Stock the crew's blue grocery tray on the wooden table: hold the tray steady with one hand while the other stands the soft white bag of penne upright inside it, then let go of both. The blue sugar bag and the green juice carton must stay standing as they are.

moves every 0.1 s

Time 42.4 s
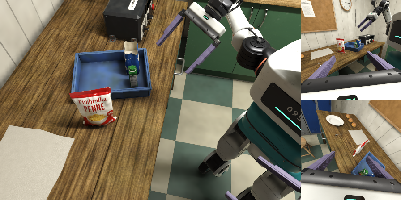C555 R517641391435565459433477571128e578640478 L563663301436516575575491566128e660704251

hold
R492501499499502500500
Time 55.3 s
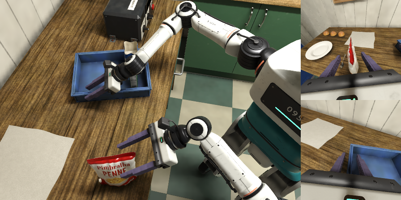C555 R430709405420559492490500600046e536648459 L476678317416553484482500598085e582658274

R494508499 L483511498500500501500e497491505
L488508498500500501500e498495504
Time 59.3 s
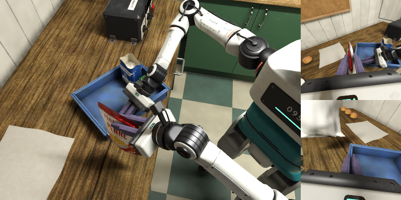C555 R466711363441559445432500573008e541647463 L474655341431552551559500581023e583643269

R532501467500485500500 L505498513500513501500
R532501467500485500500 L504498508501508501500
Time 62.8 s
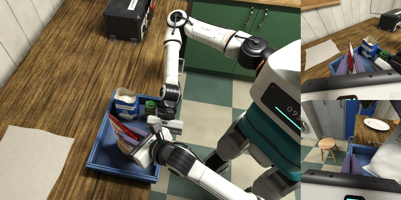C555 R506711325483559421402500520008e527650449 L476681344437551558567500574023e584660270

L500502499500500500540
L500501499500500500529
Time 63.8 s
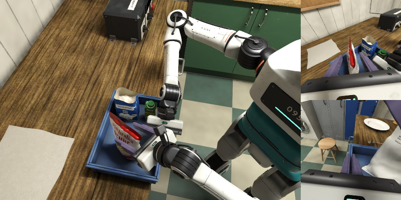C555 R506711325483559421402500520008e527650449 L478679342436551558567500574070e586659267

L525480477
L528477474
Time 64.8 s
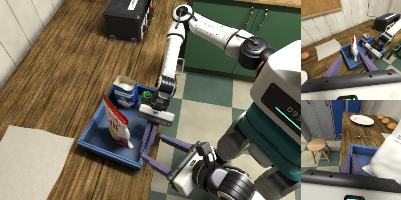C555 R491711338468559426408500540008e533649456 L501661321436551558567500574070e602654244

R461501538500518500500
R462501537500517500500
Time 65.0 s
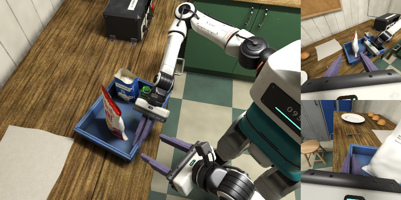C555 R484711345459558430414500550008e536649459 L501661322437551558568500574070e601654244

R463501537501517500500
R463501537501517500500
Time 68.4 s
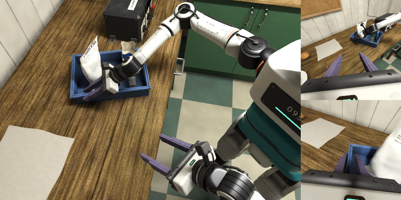C555 R427711404420559488485500599034e535648458 L500661322437551558568500574070e601654244

R505489502
R510478503500501500500
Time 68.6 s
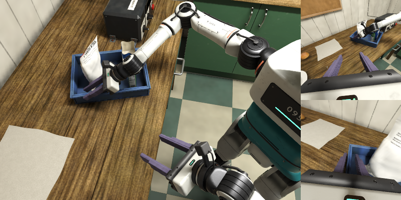C555 R428708405420559489486500599034e536648459 L500661322437551558568500574070e601654244

R515468503
R518462496
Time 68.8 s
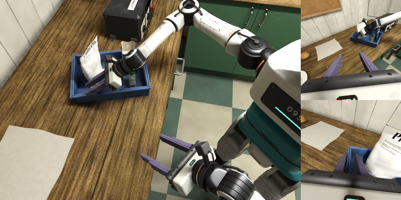C555 R432700405420558489487500599034e539646461 L500661322437551558568500574070e601654244

R517463484
R516467473
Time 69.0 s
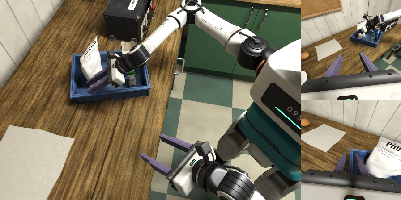C555 R436692400420558489487500599034e541645463 L501661322437551558568500574070e601654244

R514470468
R513474469
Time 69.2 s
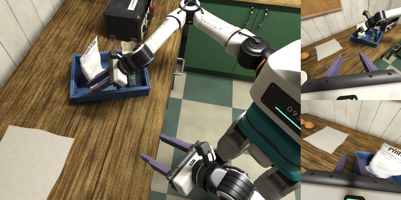C555 R438688395420559489487500599034e539645461 L500661322437551558568500574070e601654244

R510481476
R506488484
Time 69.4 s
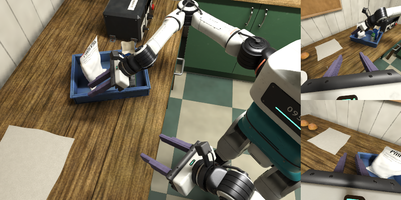C555 R441682389420559489487500599034e536645459 L501661322437551558568500574070e601654244

R502494492
hold
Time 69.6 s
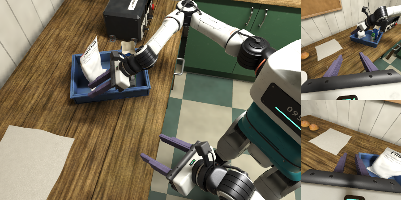C555 R441681387420559489487500599034e535645458 L500661322437551558568500574070e601654244

hold
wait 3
R500501501
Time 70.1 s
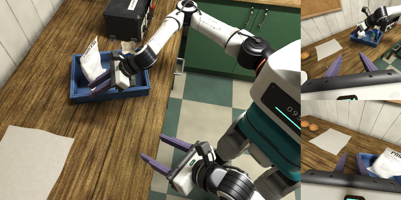C555 R441681387420559489487500599034e535645458 L500661322437551558568500574070e601654244

hold
hold
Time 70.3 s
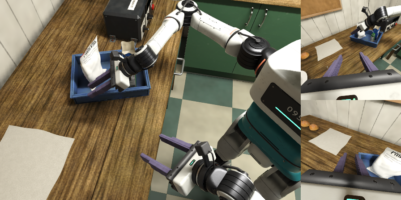C555 R441682388420559489487500599034e535645458 L500661322437551558567500574070e601654244

hold
hold
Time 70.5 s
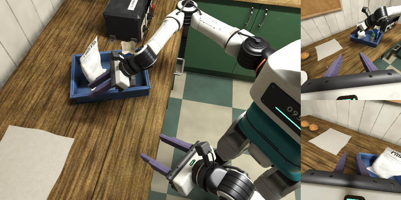C555 R441682388420559489487500599034e535645458 L500661322437551558567500574070e601654244

hold
hold
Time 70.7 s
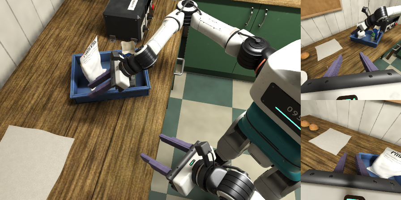C555 R441682388420559489487500599034e535645458 L500661322437551558568500574070e601654244

hold
hold
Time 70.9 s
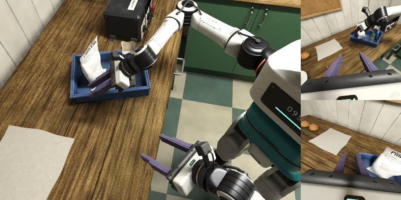C555 R441682388420559489487500599034e535645458 L500661322437551558568500574070e601654244

done
